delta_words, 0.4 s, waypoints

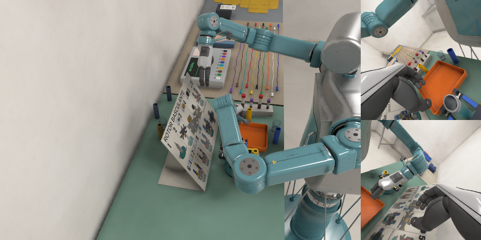R 65 718 1004, 0 100 -1, -28 -1 -96, 30, tips 15 24 124, 24 69 125, 7 69 125. L 177 883 904, 2 100 3, -44 3 -90, 37, tips 15 -21 124, 24 -73 125, 6 -73 125. Base. Camera 1020, -4 68 73, 100 6 0

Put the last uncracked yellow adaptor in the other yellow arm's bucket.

R right 0 tipaway 0 open 1t500500500i500500500m500500500 L right 83 down 26 away 141 ccw 27t500499500i500501500m500500500 B500500500
